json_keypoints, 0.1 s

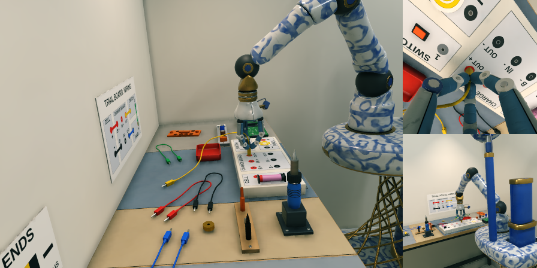R 506 119 873, 1 0 -100, -21 98 0, 3, tips 0 -9 146, 9 5 147, -8 5 145. Base. Camera 617 1077 1234, 4 -95 -31, -100 -2 -8
{"arm": {"points": [505.2, 118.5, 993.1, 508.6, 107.5, 873.1, 503.8, 130.4, 873.1], "thumb": [0.0, -9.3, 145.9], "index": [8.7, 4.6, 146.6], "middle": [-8.3, 5.4, 145.4]}, "base": [0.0, 0.0, 0.000]}

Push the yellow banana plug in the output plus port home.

{"arm": {"points": [505.5, 118.4, 990.9, 507.4, 108.4, 870.9, 503.2, 128.4, 870.9], "thumb": [0.0, -7.6, 145.8], "index": [4.7, 2.6, 144.6], "middle": [-6.3, 3.4, 144.4]}, "base": [0.0, 0.1, 0.000]}
